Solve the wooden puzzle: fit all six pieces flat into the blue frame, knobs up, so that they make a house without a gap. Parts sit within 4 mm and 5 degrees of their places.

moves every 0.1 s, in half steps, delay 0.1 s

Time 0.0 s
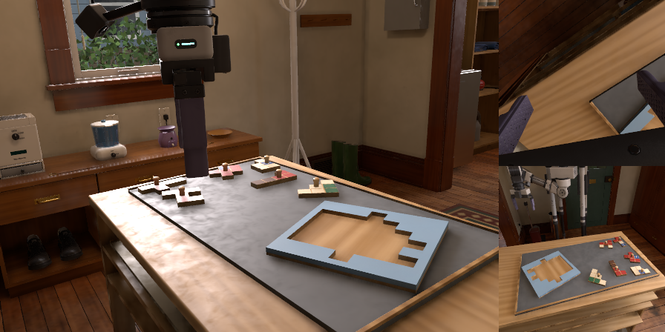C517 R482532361500600500481500598110e412489308

hold
B502501504
B508505516
B516510532
B523515547
B529519558
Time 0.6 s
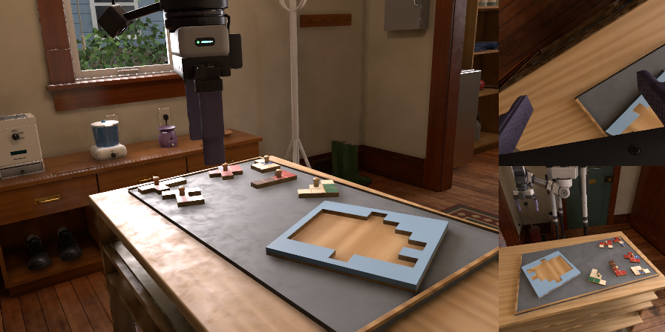C517 R486532374500600500475500597110e417489314

B532522566
B534523571
B533523571
B532522566
B528519557
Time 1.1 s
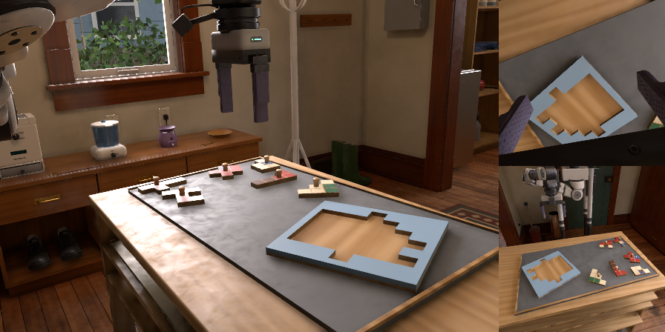C517 R495532429499600500452500588110e441489353

B522515545
B514509531
B507504515
hold
hold
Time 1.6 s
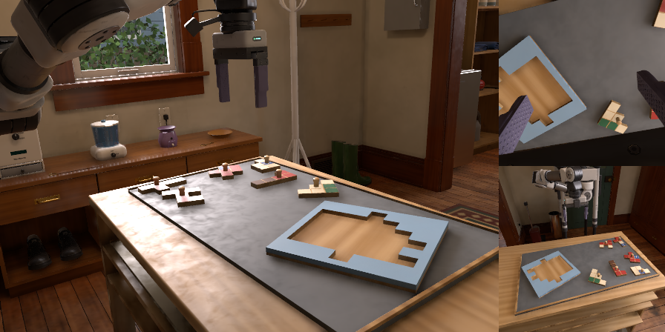C517 R494532457500600500442500581110e452489380

hold
hold
hold
hold
R502504510500506500460
R503510523500512500460
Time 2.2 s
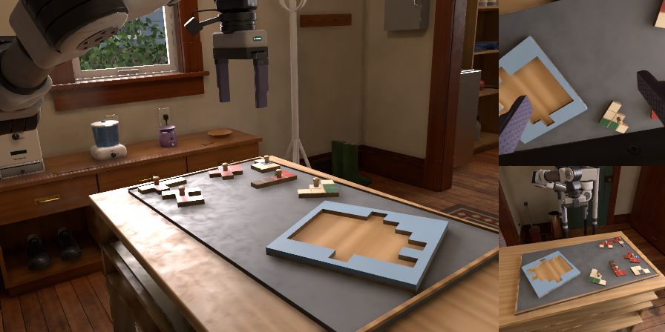C517 R494532457500600500442500582110e451489379

R506522546500524500460
R509530569500534500500
R512540595500548500460e558510567
R513548613500558500460e568520583
R515556623501562498460e564514596
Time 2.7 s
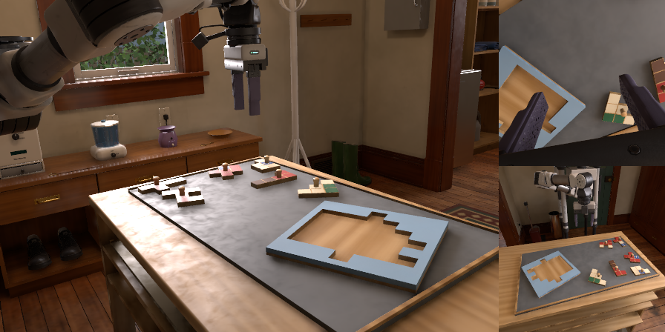C517 R496539474499600500470500595070e460488390

R516556627501564498462e557508604
R516558627501566498500e558534607
R516560627503568499500e553544611
R515564629503566499500
R515564629501566498500
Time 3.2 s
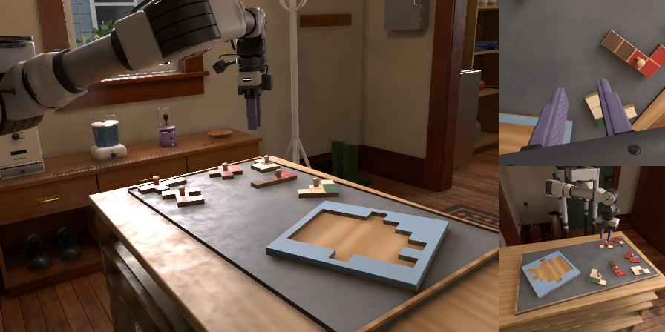C517 R500555507499600500528501596032e475495417

R515562629501566498500
R518562628503566499500
R518562628503566499500
R516560625501566498500
R515554618501562498500
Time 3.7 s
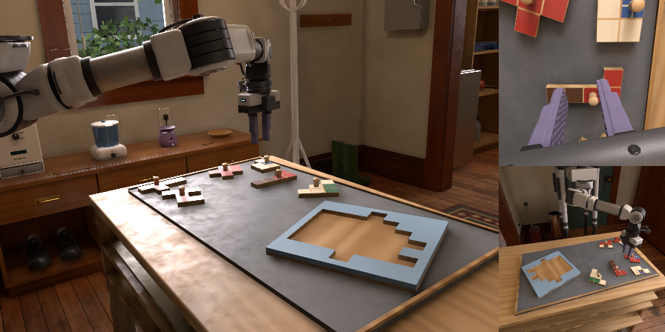C517 R504571540499600499577501564032e479504451

R513548604501554498500
R510540581503542499500
R509532559503530499500
R507520534501518498500
R503512517501508498500
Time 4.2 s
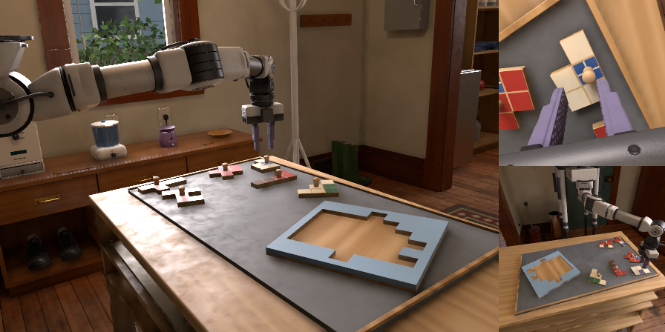C517 R506582562499600500596501529032e472514478

hold
hold
hold
hold
R504504500
R507510499
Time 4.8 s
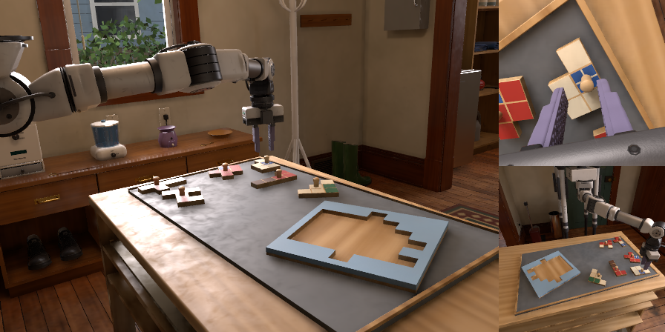C517 R507583563500600500596500528032e471515481

R507518499
R505524498
R503528499
R501528498
R500522500500502500500
